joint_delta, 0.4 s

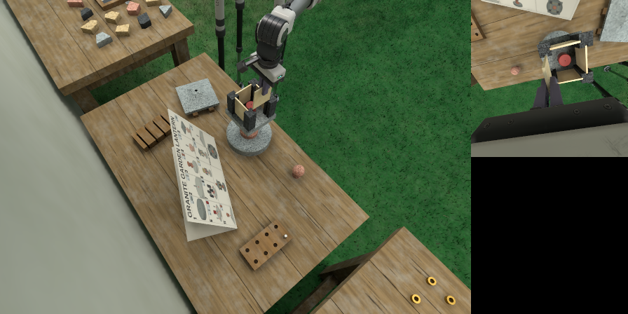R joints -76 112 86 83 -112 -96 21, 712 292 357, 1 -1 -100, -49 -87 1, 5. Torso joints 631. Base. Camera 1306 448 1042, -42 -18 -89, -40 92 0

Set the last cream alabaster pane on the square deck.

R503495507503506502487495
